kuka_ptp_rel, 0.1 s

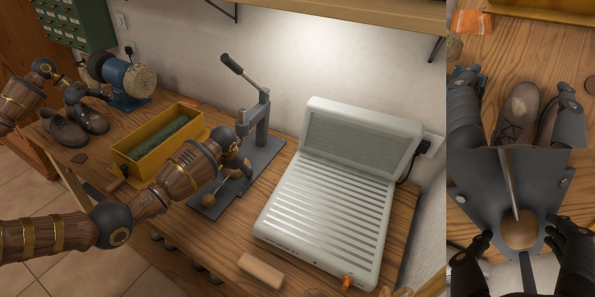R joints 48 13 51 19 -76 -97, 787 -341 858, 42 12 -90, 0 99 13, 92, tips 0 -59 144, 23 51 147, 0 51 147, -23 51 146. L joints 34 16 85 40 -96 17, 685 253 926, 36 -42 -84, -93 -26 -27, 126, tips 0 76 145, 23 -74 147, 0 -74 147, -23 -74 147. Torso joints 742. Camera 236 -714 1550, 59 45 -67, 59 -81 -3

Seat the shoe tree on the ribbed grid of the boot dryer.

R: PTP_REL {A1 -0.94, A2 0.42, A3 3.01, A4 0.73, A5 -1.13, A6 0.55}
R: GRIP(87.0)
R: SET_thumb({thumb_x 0.0, thumb_y 1.7, thumb_z 0.4})
